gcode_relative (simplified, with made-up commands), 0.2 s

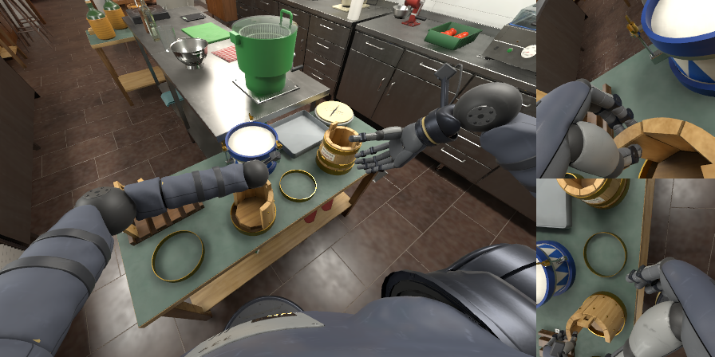R 414 -320 1176, 40 80 -45, 15 -54 -83, 96, tips 15 -12 123, 21 106 124, 4 106 125, -13 107 122, -28 104 102. L 543 -11 944, 7 4 -100, -85 -52 -8, 13, tips 15 -32 124, 24 -61 125, 6 -60 126, -10 -43 55, -22 -42 50. Base. Head -14 53. Camera 122 -18 1528, 58 -14 -80, -24 -97 0

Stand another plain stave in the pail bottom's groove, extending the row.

T2 G91 G1 X0.4 Y-0.5 Z4.9 A0.0 B0.0 C0.0 S16.7
T2 M100 (thumb) 0.0 6.1 1.1
T2 M100 (index) 0.4 -4.1 0.6
T2 M100 (middle) -0.1 -4.1 0.7
